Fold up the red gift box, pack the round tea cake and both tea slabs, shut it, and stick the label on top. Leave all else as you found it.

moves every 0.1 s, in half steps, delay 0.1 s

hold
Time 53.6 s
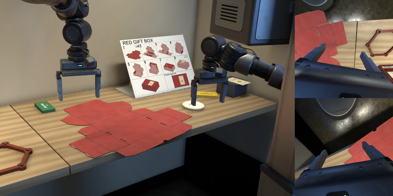C520 R560616559500600500406500465110e626584523 L447603526500600500406500465110e434509473

hold
Re506498515
Re511498526
Re510496530
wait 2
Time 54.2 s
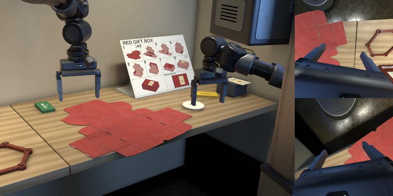C520 R560616559500600500406500465110e627583528 L447603526500600500406500465110e434509473

hold
B501500502
B504500511
B510500525
L498500500 B516501540
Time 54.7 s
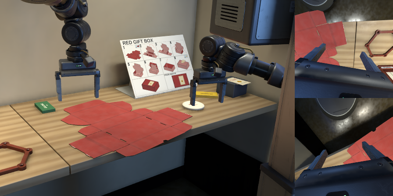C520 R557616559500600500407500462110e625583530 L445603523500600500407500462110e433509469

L496502499 B521501553
L496502498 B524501564
R496500499 B527502571
B530502576
B531502577
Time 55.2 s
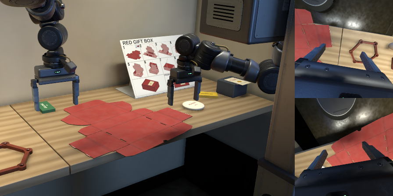C520 R531616559500600500419500442110e604583547 L430603498500600500419500442110e432509443

R500500500 B529502573
L500500500 B527502570
B524502562
B520501551
L502498500 B515501538
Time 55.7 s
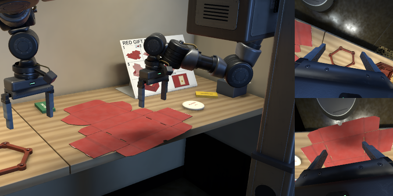C520 R505616554500600500434500425110e579583559 L422603471500600500434500425110e436509418

B509501523
R504500502 L501498504
L503498504
hold
hold
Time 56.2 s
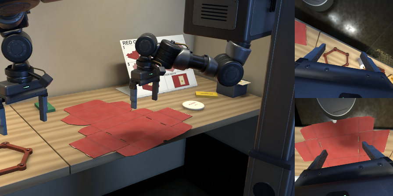C520 R501616552500600500437500422110e575583560 L421603467500600500437500422110e437509414

hold
B500500500
R496500501502498502500
R487496510507494507500
R467490522514488514500
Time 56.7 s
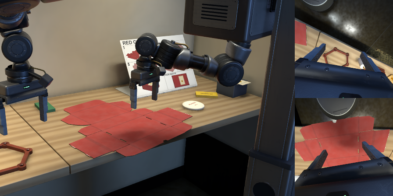C520 R500616553498600502439500421110e575583561 L421603466500600500437500422110e437509414

R441484535524478521500
R416476542532468530500
R397466545539458539500
R384456542545448544500
R379450533547436546500
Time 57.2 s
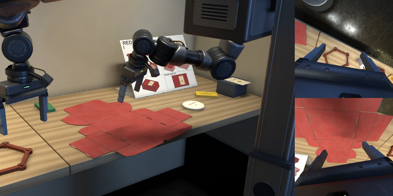C520 R480610562470592524461511409110e568578575 L421603466500600500437500422110e437509414

R382450521547426544500e461446602
R396460509546418538500e464434610
R419478502541412527500e463420618
R453504506537408513500e469410617
R491528521533410496500e477400614
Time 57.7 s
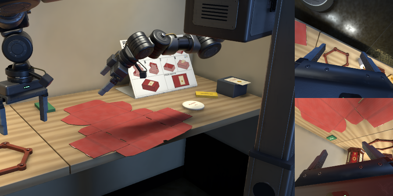C520 R458602565431570519518542411110e558561601 L421603466500600500437500422110e437509414

R530550546527416481500e486390609
R565562577522428467500e493384602
R597564613518440452500e500380595
R622554638515454443500e506382583
R640536655512470439500e513384574
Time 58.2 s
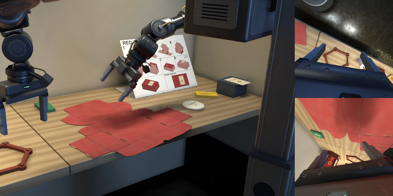C520 R473615585448586497572542445110e556535625 L421603466500600500437500422110e437509414

R648516656508484438500e517392561
R643496647505496442500e518402549
R634484632505502448500e519412539
R617476608504506456500e517430528
R593474580502508466500e516446520
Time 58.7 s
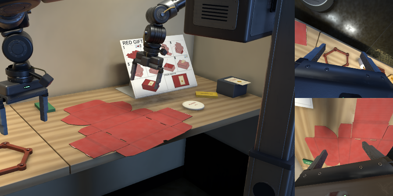C520 R505615618489599500586510451110e561513636 L421603467500600500437500422110e437509414

R566478555501508476500e507466511
R537488529500504486500e501480504
R515494510
hold
R500500500
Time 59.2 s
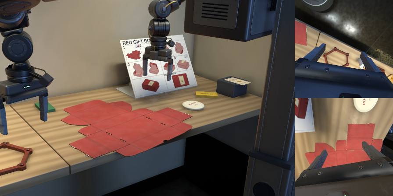C520 R514612625500600500585500448110e563508638 L421603466500600500437500422110e437508414

hold
hold
L501500504500502500500
L504502517500506500500
L509506537500516498500
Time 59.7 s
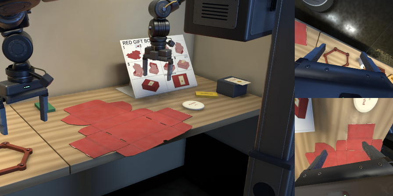C520 R514612625500600500585500448110e563508638 L421603467500600500436500423110e437509415

L518512561502526496500
L526516582502536496500
L536518601502544496500e475516588
L545516619502552496500e474514608
L556514630502560496500e478514624
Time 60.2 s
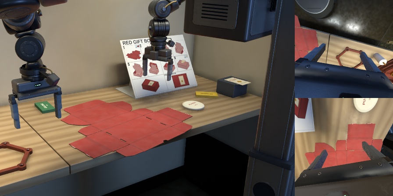C520 R514612625500600500585500448110e563508638 L428607487503600501416504446110e432513432

L565514637502566498500e486512629
L575512639504570499500e494512640
L583508638504574501500e504508646
L590504632502574500500e514502645
L595502623502572502500e524498644
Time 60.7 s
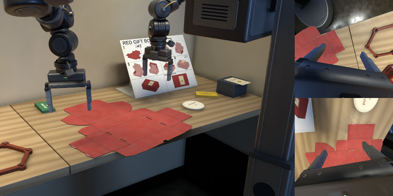C520 R514612625500600500585500448110e563508638 L446610520505600501400505502110e431515466

L597500611502570502500e533496637
L594498601501568504500e540494628
L586496587501560504500e544490614
L579496573501554504500e544490598
L569496557501546504500e540490580
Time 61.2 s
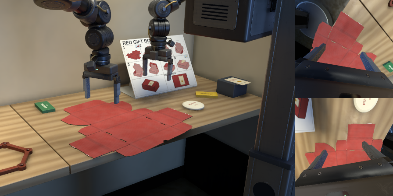C520 R514612625500600500585500448110e563508638 L468610544502600500415502553110e440513496

L557496544501536504500e535494561
L541498529501526504500e528490548
L524498517500516502500e517494526
L511498507500508500500
hold
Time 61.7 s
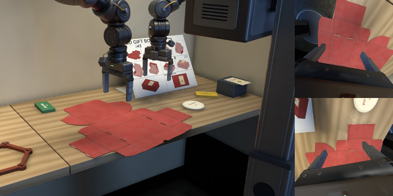C520 R514612625500600500585500448110e563508638 L477609551500600500428500569110e446512506

hold
hold
L500500500
R500502500 L500504500
R500516500e498516500 L500516500e500516500
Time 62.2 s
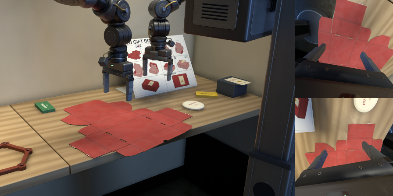C520 R514612625500600500585500448110e563508638 L477609551500600500428500569110e446512506

R500534500e498534500 L500534500e500532500
R500550500e498550500 L500550500e500548500
R498552500e500552500 L500554500e500552500
R500552500e500552500 L500552500e500552500
R500540500e502544502 L500540500e498542500
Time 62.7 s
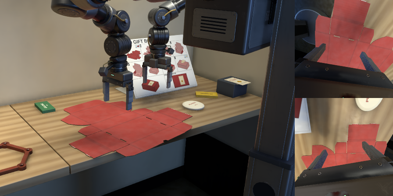C520 R514623625500600500585500448110e563519638 L477620551500600500428500569110e447523506

R500522500 L500522500
hold
hold
hold
hold
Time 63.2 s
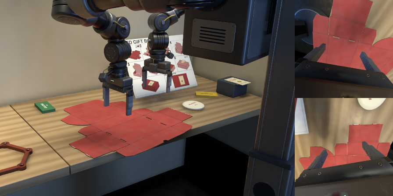C520 R514626625500600500585500448110e563522638 L477623551500600500428500569110e446526506

hold
R498516500500500500474 L511546511
R498532498500500500460 L521588525
R496544498500500500460 L528616530
R496544501500500500460 L525604529
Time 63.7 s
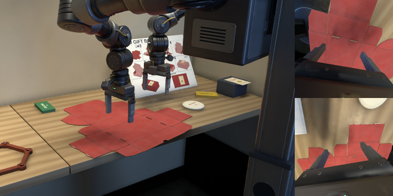C520 R513630624500600500585500448086e562525637 L480636554500600499428501569110e452535510

R496544501500500500460 L516580516
R496544498500500500460 L507554507
R497542496500500500460 L500532500
R496542498502500500460 L500524498
R498544500502500500472 L500520500
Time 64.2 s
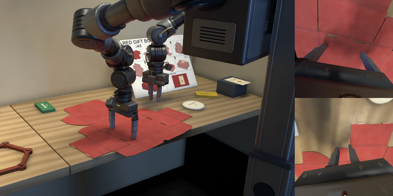C520 R512641624500600500585500448014e559533633 L482649556500600500428500569110e459544512

R500546500 L500520500
R500538502
R498528502
R496520501 L502518500500498500500
R496516501
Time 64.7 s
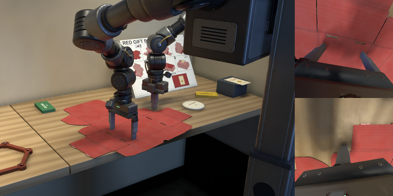C520 R512649624500600500585500448000e557539630 L481649556500600500428500569109e459545512

hold
hold
hold
R500508502
R500510502
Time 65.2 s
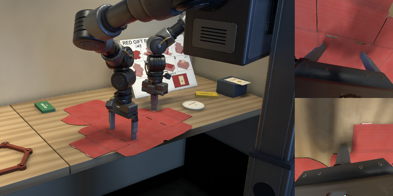C520 R512650624500600500585500448000e557539630 L481649556500600500428500569109e459545512

R500512502
hold
hold
R494508499 L502520500
R491504495 L502524500
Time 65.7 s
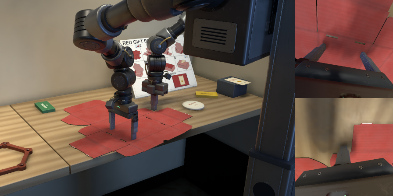C520 R512650624500600500585500448000e557539630 L481649556500600500428500569109e459545512

R487502490
R487502490
R489502493
R491502495
R489498495
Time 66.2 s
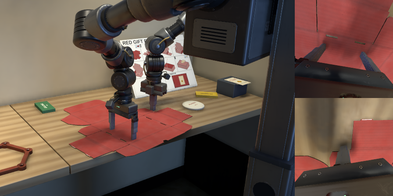C520 R511650622500600501585500448000e556540629 L481649556500600500428500569109e459545512

R489492495e494488501
R489484495
R487476492
R485466488
R480458483
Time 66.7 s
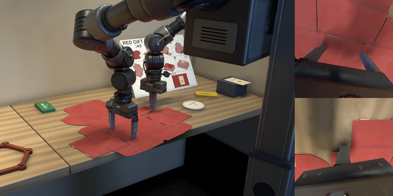C520 R510645622501600502585500447000e555536630 L481649556500600500428500569109e459545512

R471452474
R462452465
R450460451496500501500
R439474440
R430502431
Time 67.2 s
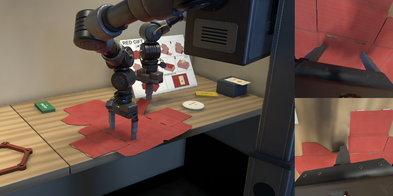C520 R503633615501600501585500447000e550529629 L481649556499600499427500569109e459545512

R430534431e441526442
R439564440e440544432
R455586458
R478588481
R483566488
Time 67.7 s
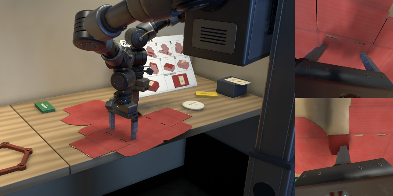C520 R490643600500600499585499448000e537538614 L481649556500600500427500569109e459545512

R493532495 L502524500
hold
R494504499 L502524500
hold
hold
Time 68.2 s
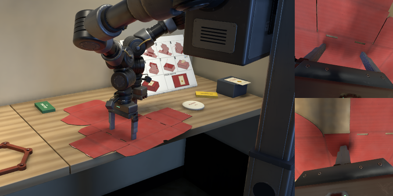C520 R489647599500600500585500447000e536541611 L481649556500600500427500569109e459545512

R504500499500504500500
R541488479500524500500
R584476460500542500500
R621478465500544500500e581500577
R635490481498532500500e588506572
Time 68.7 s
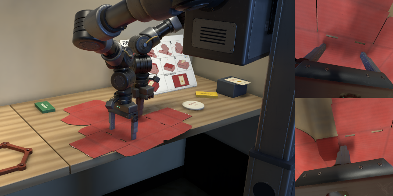C520 R502643594500600501573501431000e546541621 L481649556500600500427500569109e459545512

R642502496498524498500e594508566
R643508498498522498500e599514559
R643508500498520498500e600512551
R639510500498518498500
R624520494498512498500
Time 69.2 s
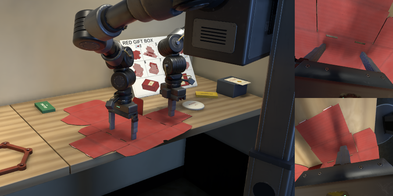C520 R536644593500600500559500419000e569543634 L481649556500600500427500569109e459545512

R604528487
R561530483500502500500
R514524486
R489518489
R485512490
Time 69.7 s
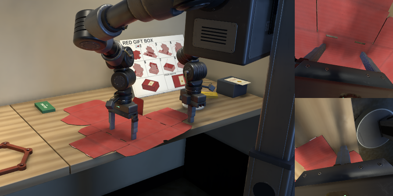C520 R549649589500600500557501418000e578549635 L481649556500600500427500569109e459545512

R487506492
R489504495
R491502495
R489500495
R491496495
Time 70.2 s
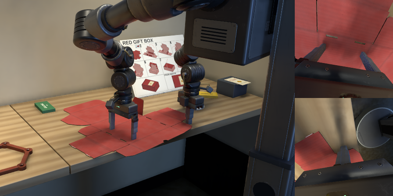C520 R548650588500600501557501418000e575550634 L481649556500600500427500569109e459545512

R491492495498500500500
R491484493
R489476493
R485464488e481476506
R480458483
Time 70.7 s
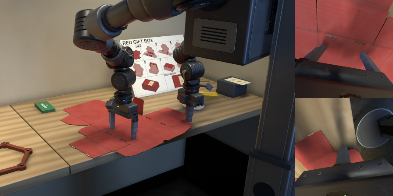C520 R547645587501600501557501418000e573547634 L481649556500600499428500569109e459545512

R471452476
R462452467
R450458451
R439474440
R434500435
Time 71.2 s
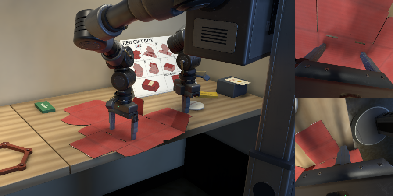C520 R539634579500600501557500418000e560542631 L481649556500600500428500569109e459545512

R437520440
R445540445
R452552452e456536446
R466556467e473534456
R478550481
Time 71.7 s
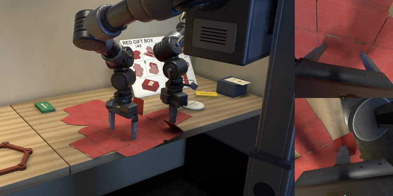C520 R527643566501600500557500418000e548549618 L481649556500600500428500569109e459545512

R489532493
R494516499
hold
hold
hold
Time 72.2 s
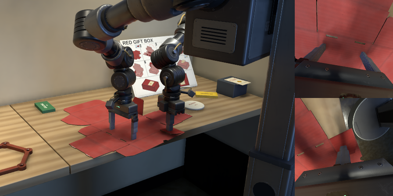C520 R526647565500600500557500418000e548552616 L481649556500600500428500569109e459545512

hold
hold
R495504505
hold
hold
